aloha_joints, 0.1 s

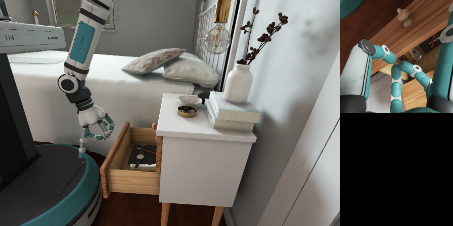R joints -9 67 137 1 -45 10, 359 45 170, 35 5 -93, 93 -3 35, 10, tips 0 -14 133, 111 -36 131, 8 11 133, -7 10 133, -113 -37 129. Torso joints 513. Camera 618 -548 570, 1 91 -41, 100 2 7
[-0.155, 1.168, 2.392, 0.011, -0.785, 0.169, 0.07, 0.000, -0.014, 0.133, 0.111, -0.036, 0.131, 0.008, 0.011, 0.133, -0.007, 0.010, 0.133, -0.113, -0.037, 0.129, 0.513]

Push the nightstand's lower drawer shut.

[-0.130, 1.319, 2.348, 0.011, -0.923, 0.124, 0.00, 0.000, -0.009, 0.133, 0.113, -0.037, 0.129, 0.005, 0.007, 0.133, -0.003, 0.005, 0.133, -0.112, -0.037, 0.129, 0.513]
